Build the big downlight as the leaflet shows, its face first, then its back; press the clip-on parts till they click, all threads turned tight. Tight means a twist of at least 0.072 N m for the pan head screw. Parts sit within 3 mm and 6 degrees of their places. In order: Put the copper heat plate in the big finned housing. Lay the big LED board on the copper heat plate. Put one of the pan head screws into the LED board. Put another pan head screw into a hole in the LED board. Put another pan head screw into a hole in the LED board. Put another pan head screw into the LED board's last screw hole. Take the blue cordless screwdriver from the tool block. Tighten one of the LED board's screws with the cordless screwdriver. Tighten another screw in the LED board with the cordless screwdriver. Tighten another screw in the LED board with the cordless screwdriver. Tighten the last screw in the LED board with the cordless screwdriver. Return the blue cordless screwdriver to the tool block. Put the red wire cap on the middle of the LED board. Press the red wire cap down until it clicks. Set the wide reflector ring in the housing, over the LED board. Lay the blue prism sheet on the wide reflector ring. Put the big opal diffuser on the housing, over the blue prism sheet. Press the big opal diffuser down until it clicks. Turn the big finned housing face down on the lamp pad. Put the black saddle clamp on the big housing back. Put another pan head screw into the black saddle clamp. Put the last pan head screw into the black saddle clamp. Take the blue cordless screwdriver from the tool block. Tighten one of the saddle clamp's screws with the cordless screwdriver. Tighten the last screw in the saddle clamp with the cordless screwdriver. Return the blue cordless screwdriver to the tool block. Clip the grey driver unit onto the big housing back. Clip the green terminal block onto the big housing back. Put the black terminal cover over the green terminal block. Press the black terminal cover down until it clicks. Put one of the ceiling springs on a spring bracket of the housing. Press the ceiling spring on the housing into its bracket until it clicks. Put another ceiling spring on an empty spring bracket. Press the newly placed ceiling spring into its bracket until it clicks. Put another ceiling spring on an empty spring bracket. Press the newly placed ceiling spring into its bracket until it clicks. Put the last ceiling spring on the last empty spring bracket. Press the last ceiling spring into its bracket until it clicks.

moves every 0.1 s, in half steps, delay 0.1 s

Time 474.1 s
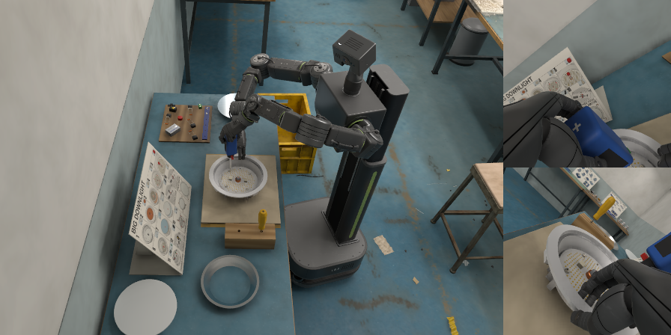C546 R503829579500599485501485401014t515528604i520554606m506554605r491536547l482535543e524780678 L491788560497600506596501527036t512487604i521438605m506438605r491464547l482465542e560724504

L500494460501544499500t506464487i497518495m499517494e524522442
L499494459501544501500e524526442
L499494459501544501500e523528446
L499494459501544501500
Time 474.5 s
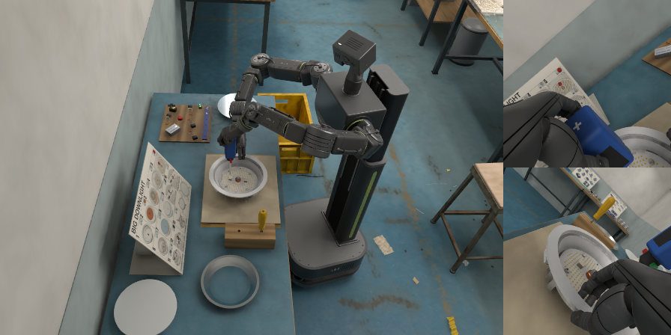C546 R503829579500599485501485401014t515528604i520554606m506554605r491536547l482535543e524780678 L490787554500600507600500502036t514487604i520438605m506439605r491464547l482465542e564727495

L499494459501544501500
L500494460501544501500
L499496462500544500500
L499496462500542500500
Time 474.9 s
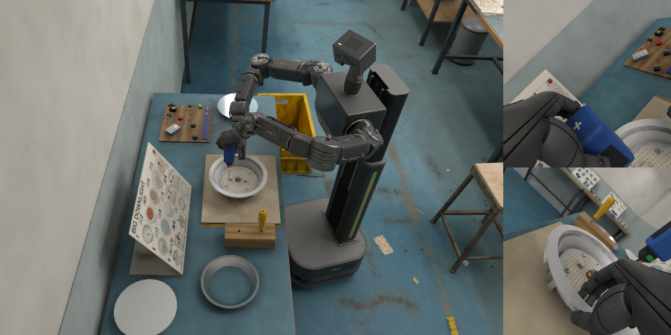C546 R503829579500599485501485401014t515528604i520554606m506554605r491536547l482535543e524780678 L489787547501600507597501476036t515487604i520438605m506439605r491464547l482465542e568733487

L500496463500540500500
L500498469503534500500
L501500479503524500500
L501500487500514500500t502464488
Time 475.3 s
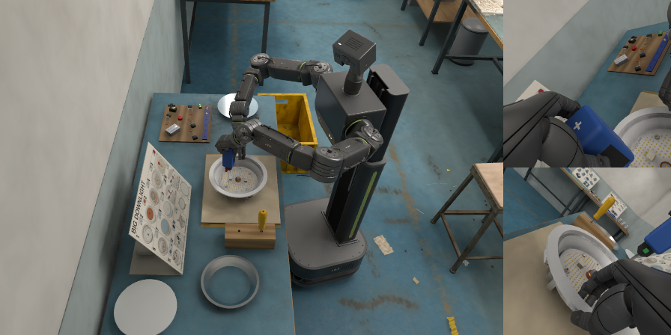C546 R503829579500599485501485401014t515527604i520554606m506554605r491536547l482535543e524780678 L489787541503600507590501455036t515487604i520438605m506439605r491464547l482465542e569739483

hold
hold
hold
L494498503503500500500
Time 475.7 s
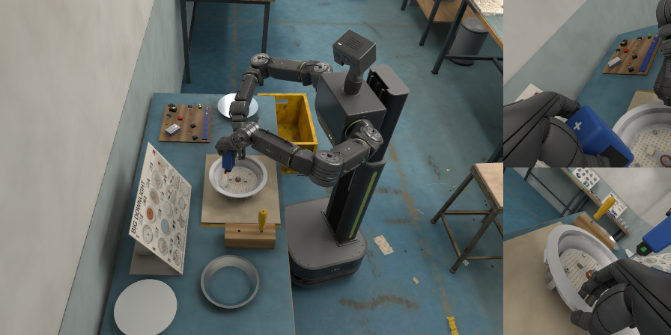C546 R503829579500599485501485401014t515527604i520554606m506554605r491536547l482535543e524780678 L489787540503600507588500452036t514487605i520438605m506439605r491464547l482465542e569740482

Rt503532483m499485493 L487498507507500499500
L487498507
hold
hold
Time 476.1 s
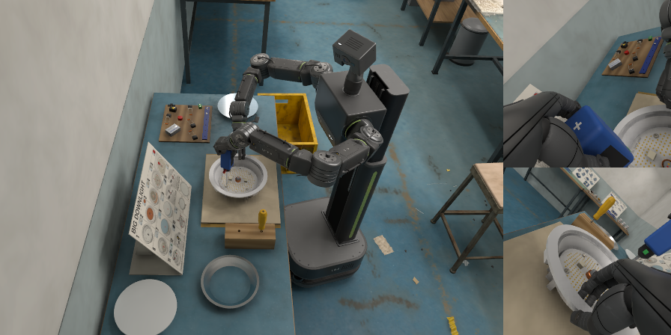C546 R502829579500599485501485401014t515527604i521554606m506554605r491536547l482535543e524780678 L487788541504599510587501452036t514487605i520438605m506439605r491464547l482465542e567742483

hold
hold
Lt502464487i499518495
L504496499
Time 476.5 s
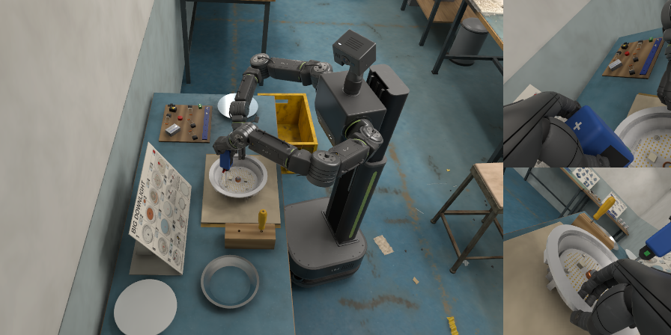C546 R502829579500599485501485401014t515527604i521554606m506554605r491536547l482535543e524780678 L487788541504599510588501452036t514487605i520438605m506439605r491464547l482465542e567742483

hold
hold
hold
hold
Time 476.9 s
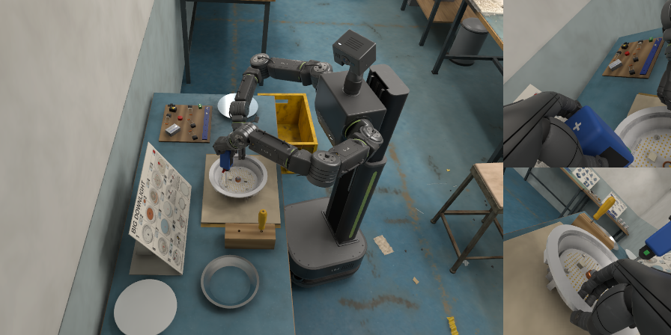C546 R502829579500599485501485401014t515527604i521554606m506554605r491536547l482535543e524780678 L487788541504599510588501452036t513487604i521438605m506439605r491464547l482465542e567742483

L504502501
L504508501
L506514500
L504514501
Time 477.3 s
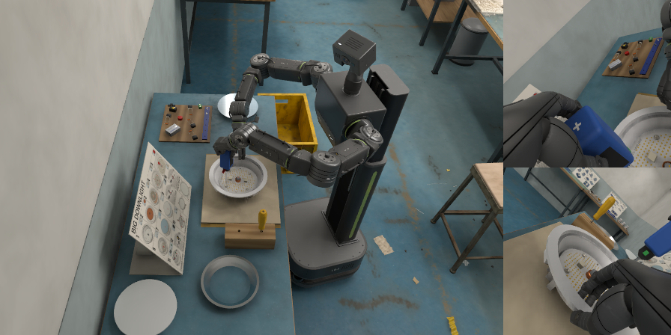C546 R502829579500599485501485401014t515527604i521554606m506554605r491536547l482535543e524780678 L487789541504599510587501452036t513487604i521438605m506439605r491464547l482465542e567742483

L504514501
L504514501
L504516501
hold
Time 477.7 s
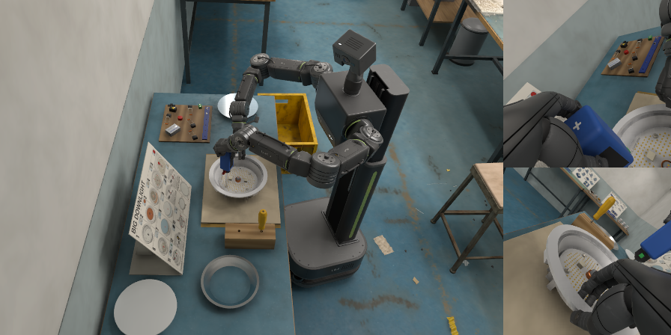C546 R502829579500599485501485401014t515527604i521554606m506554605r491536547l482535543e524780678 L487790541504599510587502452036t513487604i521438605m506439605r491464547l482465542e567743483

hold
L503512500
Lt505464488
L503510500
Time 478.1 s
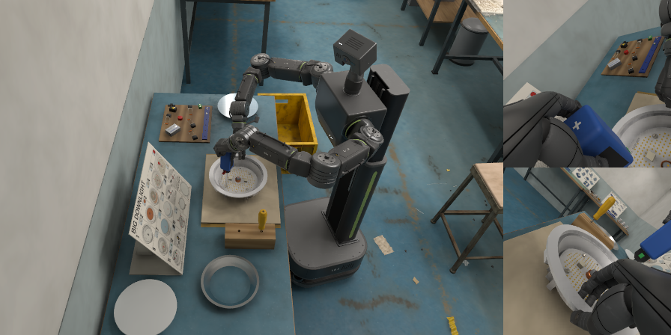C546 R503829579500599485501485401014t515527604i521554606m506554605r491536547l482535543e524780678 L487791541504599510588502452036t513487604i521438605m506439605r491464547l482465542e567743483

hold
hold
hold
hold
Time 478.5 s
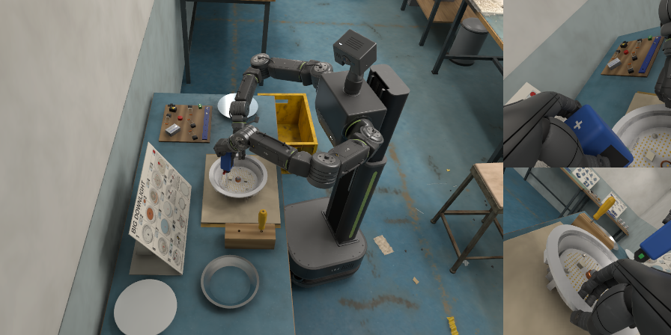C546 R503829579500599485501485401014t515527604i521554606m506554605r491536547l482535543e524780678 L487791541504599510588501452036t515487604i521438605m506439604r491464547l482465542e567743483

hold
L503510500
Lm499515495
hold
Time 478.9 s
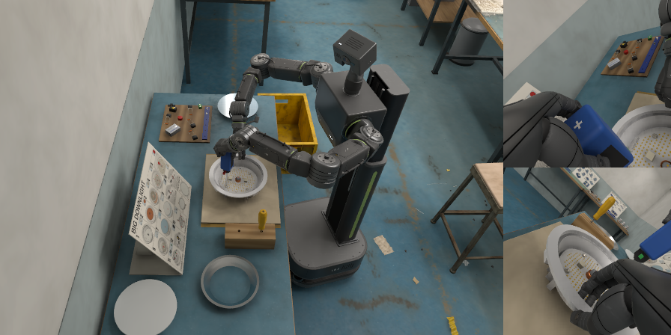C546 R503829579500599485501485401014t515527604i521554606m506554605r491536547l482535543e524780678 L487791541504599510588501452036t515487604i521438605m506439604r491464547l482465542e567743483

L503510500
hold
hold
L501510499
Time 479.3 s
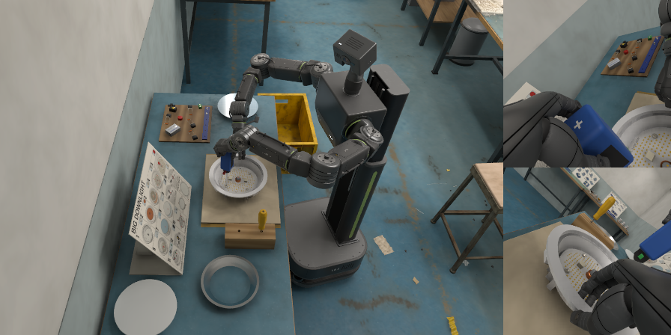C546 R503829579500599485501485401014t515527604i521554606m506554605r491536547l482535543e524780678 L487791541504599510588501452036t515487604i521438605m507439604r491464547l482465542e567743483

hold
L503512500
hold
hold
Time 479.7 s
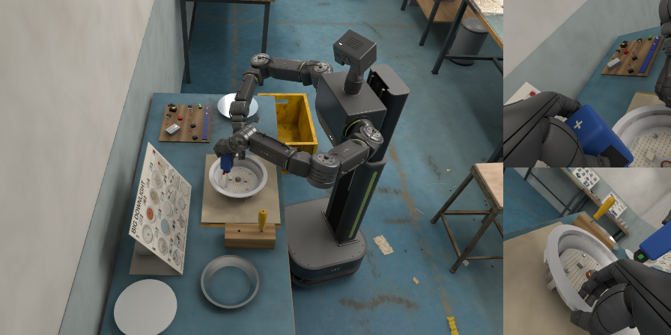C546 R503829579500599485501485401014t515527604i521554606m506554605r491536547l482535543e524780678 L487791541504599510588502452036t515487604i521438605m507439604r491464547l482465542e567743483

hold
Lt502464487
hold
hold
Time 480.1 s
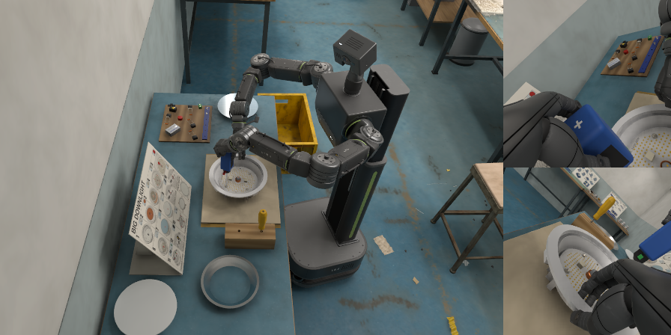C546 R503829579500599485501485401014t515527604i521554606m506554605r491536547l482535543e524780678 L487791541504599510588501452036t515487604i521438605m507439604r491464547l482465542e567743483

hold
hold
hold
L503510497
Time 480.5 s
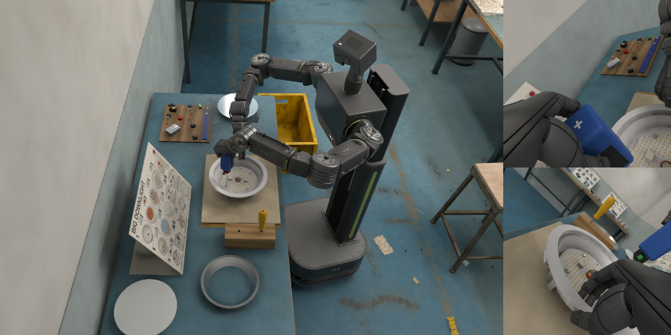C546 R503829579500599485501485401014t515527604i521554606m506554605r491536547l482535543e524780678 L487791541504599510588501452036t515487604i521438605m507439605r491464547l482465542e567743483

L504512499
hold
L503510500
hold
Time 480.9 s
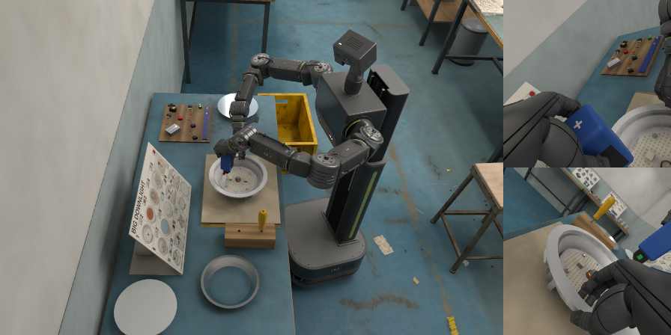C546 R503829579500599485501485401014t515527604i521554606m506554605r491536547l482535543e524780678 L487792541504599510588502452036t515487604i521438605m507439604r491464547l482465542e567744483

L503512500
hold
hold
hold
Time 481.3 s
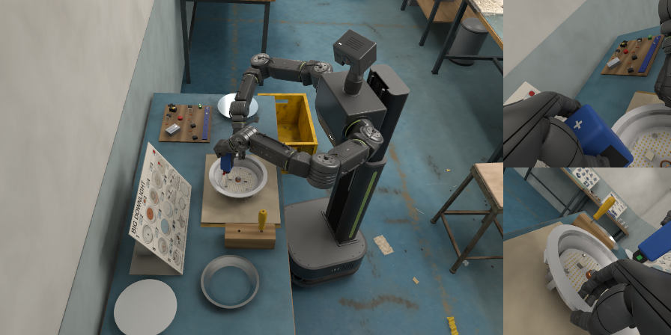C546 R503829579500599485501485401014t515527604i521554606m506554605r491536547l482535543e524780678 L487792541504599510588502452036t515487604i521438605m507439605r491464547l482465542e567744483

Lt499464488m498514496
L503512500
hold
Lt490463488m500510497
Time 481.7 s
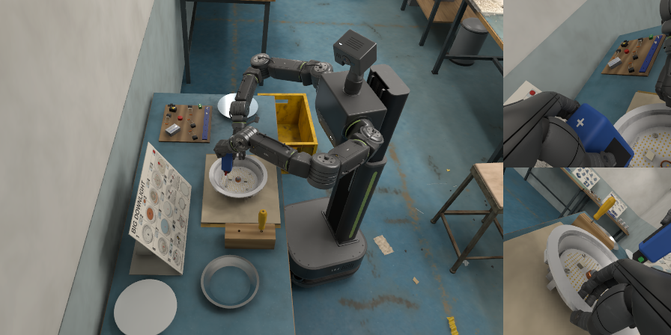C546 R503829579500599485502485401014t516527604i521554606m506554605r491536547l482535543e524780678 L487792541503599510588502453035t524488604i519438605m505443604r491464547l482465542e567744482

Lt487463488m501509498
Rt501533483i497481493 Lt484463488i500519495
hold
L503506503t482463487
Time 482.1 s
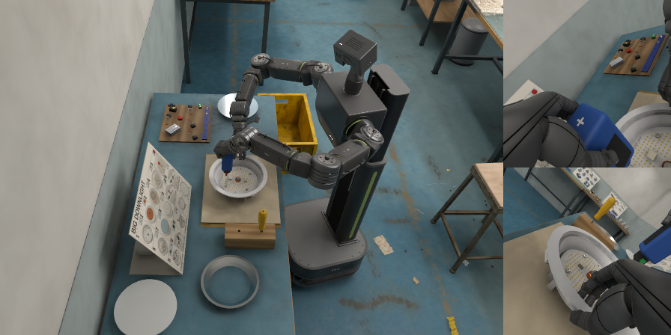C546 R503829579500599485502485401014t516527604i521554606m506554605r491536547l482535543e524780678 L487792541502599510589503454035t525487604i518437605m505443604r491464547l482465542e567743482

L503502503500502497500
L503502503500488497500t481463486i501519495
L504502501500474497500
L504502501500464497500
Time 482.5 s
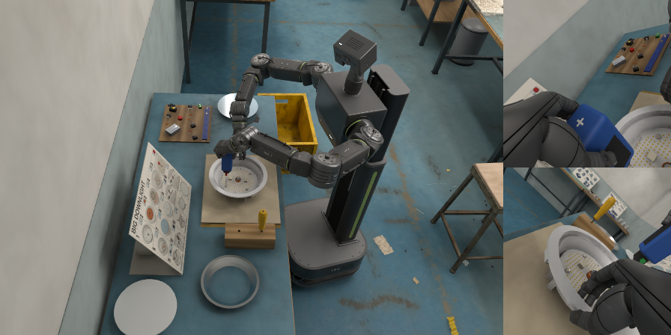C546 R503829579500599485501485401014t516527604i521554606m506554605r491536547l482535543e524780678 L487792541502599511592502461036t521488604i520437605m505442605r491464547l482465542e568742483

L504502501499462499500
L504502501499460499500t486463487i499518496m500511496e497468517
L504502501499460499500
L504502501499458499500
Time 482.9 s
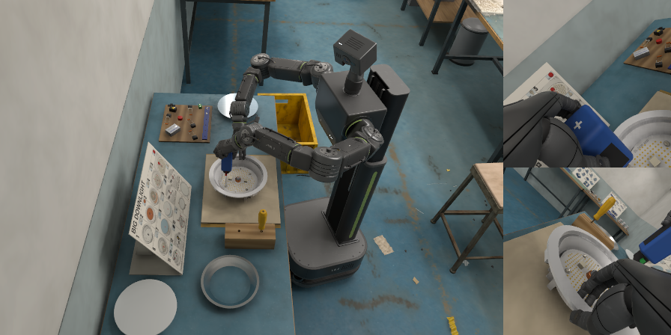C546 R503829579500599485501485401014t516528604i521554606m506554605r491536547l482535543e524780678 L488792541500599511599502485036t512487604i521437605m506439605r491464547l482465542e568736485

L503502500499458499500t492464487i499517496m499515495
L503502500500458500500
L504502499500460500500
L506500500500464500500t501466489m499517494e489482523
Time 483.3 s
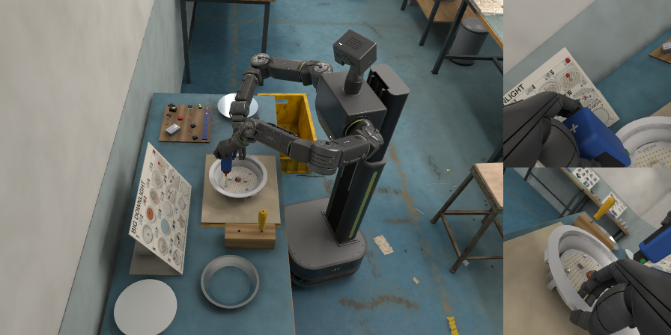C546 R503829579500599485501485401014t516528604i521554606m506554605r491536547l482535543e524780678 L488792541497599511599501511035t503486603i522439605m507437605r491464547l482465542e567733488

L506498500497470500500
L504496501497472500500t506466489i496513496
L503494500497474500500t508465489
L503492500497478500500
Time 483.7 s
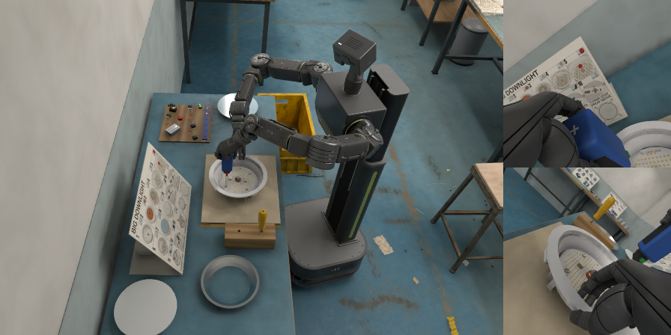C546 R502829579500599485501485401014t516528604i521554606m506554605r491536547l482535543e524780678 L488792542496599510596501528035t503486603i522440605m508438605r491464547l482465542e565730491

L503492500497484500500t509465489i497514496m497517494
L503492500
Lt510465489i497515496
Rt500532483 L504496499499500499500
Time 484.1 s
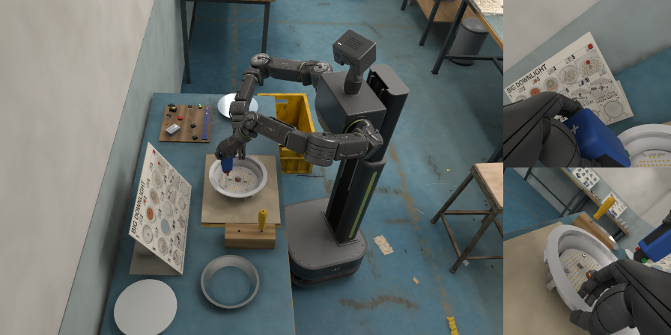C546 R502829579500599485501485401014t516527604i521554606m506554605r491536547l482535543e524780678 L488791542495599509594502535035t505486604i521439605m507438605r491464547l482465542e565729493

Lt511464489m498518494
hold
Rt500530485i496483493m498487493 L503496500t510464488i498517495
Rt499514495i498492498m499494498 L503494500
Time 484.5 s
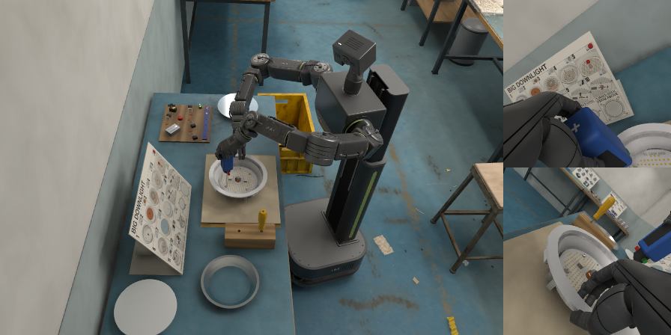C546 R503829579500599485501485401014t516527604i521554606m506554605r491536547l482535543e524780678 L488791541495600509594501535036t510487604i520438605m506438605r491464547l482465542e565729493

R503498500500500500500t501500500i501500500m501500500 L503488500
Rt501499500i501501500m501501500 L503480500
Rt501498500i501502500m501502500 L503472500
R503500500t500498500i500503500m500503500 L508458483500504500500t507463487
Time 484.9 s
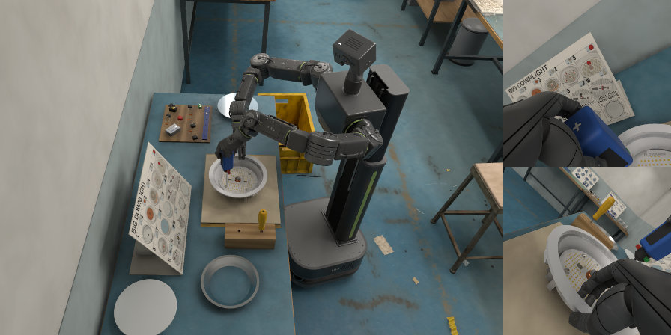C546 R502828579500599485501485401017t516525604i521555606m506555605r491536547l482535543e524780678 L488789541496600508594501535036t511487604i521438605m506438605r491464547l482465542e565728493

Rt500497500i501505500m500505500 L513444459500510500500e537488472
R501496499t498491500i500510500m500509500r500498502l500499503 L520442426500514500500e556496449
R503488497i499509499m499506500r500497503 L525450401501518501500e569508433
R503478497t498494500i499504499m499503500r500499505l500498505 L529462383500520500500e576522426
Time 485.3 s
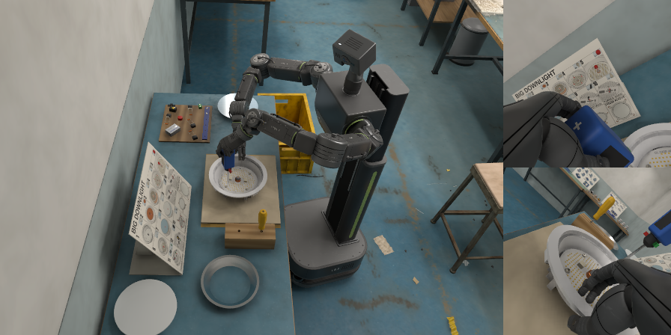C546 R502828579500599485501485401032t515518604i521564606m506563605r492534549l482534545e524780678 L490780532496600509596501528036t514487605i521438605m506439605r491464547l482465542e573727486

R504472499t498498500i499499500r500500503l500500503 L531472375500522500500e576530429
R503464500r500500502l500500503 L531482373501522499500e575538436
R501458501r500500502 L531488373501522499500e571542443
R499454527503510500500 L532496374500520500500e566544450
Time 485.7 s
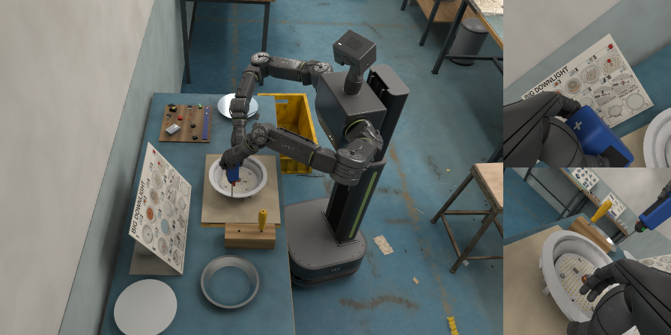C546 R503823579500599485501485401034t513516604i520563606m505563605r492534552l481534548e523778679 L495777510498599510599501515036t514487605i521438605m506439605r491464547l482465542e587733474

R496452558504522499500r500500502l501500501 L532502374500520500500e559544457
R493450592506534500500r500500502 L531512384500520500500e551544466
R492446613506540500500 L528520395500518500500e541542473
R489442624507542499500l500499501 L521528422499516499500
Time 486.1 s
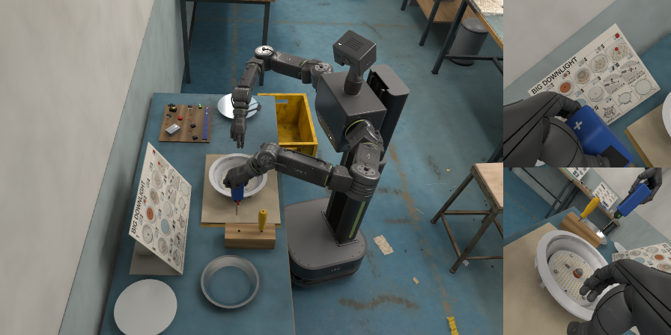C546 R501814591498599488485488402034t513516604i520563606m505563605r492534555l482534549e530772689 L500779490499599511600501504036t514487605i520438605m506439605r491464547l482465542e596741467

R488442629508542497500 L514530449497512500500
R488442629508542497500 L508524475
R488442629507542496500
R489442630507542496500
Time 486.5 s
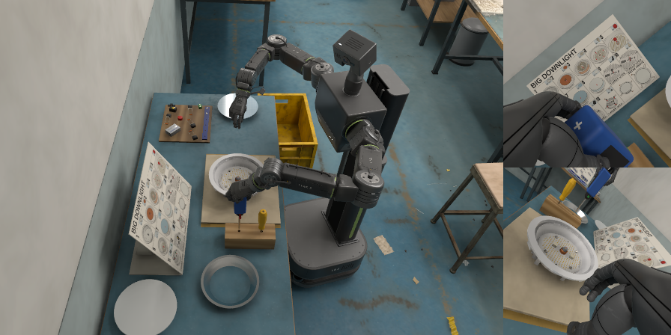C546 R499805613497600493461492408034t513516604i520563606m505563605r492534555l482533550e545766703 L501784483500599510600501498036t514487605i520438605m506439605r491464547l482465542e599744465

R489442630507542496500
R487444623507542496500
R489448613507542496500
R490458592507542496500
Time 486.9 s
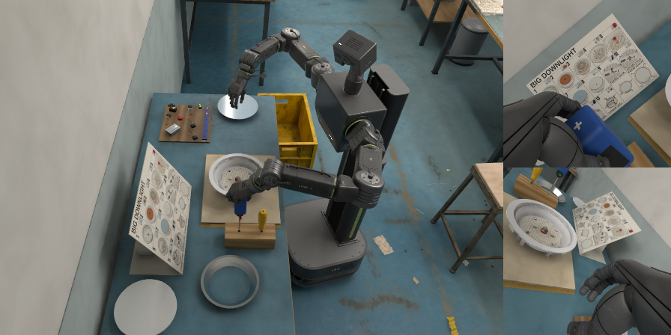C546 R497795633498600497440496420034t513516604i520563606m505563605r492534555l482533550e559762710 L501784483500600510600501498036t514487605i520438605m506439605r491464547l482465542e599744465

R493468569507542496500 Lt503463487m499515494
R497480542504534496500
R499490521503520497500
hold
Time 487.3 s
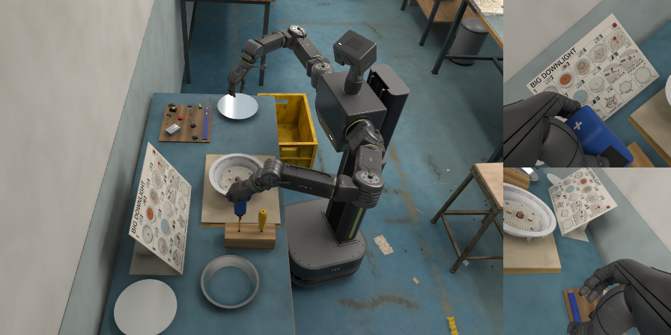C546 R496791642500600499425500434034t513516604i520563606m505563605r492534555l482533550e563761712 L501784483500600510600501498036t514487605i521438605m506439605r491464547l482465542e599744465

hold
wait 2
L503498500
L503500497503500500500
L503502497
